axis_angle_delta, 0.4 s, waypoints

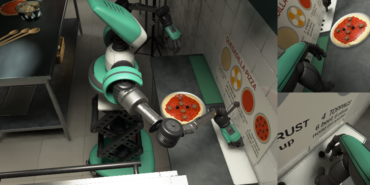R 588 -353 33, 31 16 -94, 39 -92 -2, 23, tips 16 20 106, 17 73 107, 7 43 74, -10 40 66, -21 39 60. L 330 190 236, 1 1 -100, -59 81 0, 62, tips 15 -8 124, 24 -85 125, 6 -86 125, -9 -40 66, -21 -39 59. Base. Camera 32 -1015 1162, 6 68 -73, 100 -9 -1

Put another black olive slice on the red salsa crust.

right position: 1.5 -2.2 -1.5; rotation: 0.00 -0.13 -0.99 3.8; gripper: 2.3; thumb: 0.0 0.0 0.0; index: 0.0 0.0 0.0; middle: 0.0 0.0 0.0; ring: 0.0 0.0 0.0; little: 0.1 0.0 0.0
left position: 0.0 0.0 0.0; gripper: 6.2; thumb: 0.0 0.0 0.0; index: 0.0 0.0 0.0; ring: 0.0 0.0 0.0; little: 0.1 0.0 0.0
base: 0.0 0.0 0.0
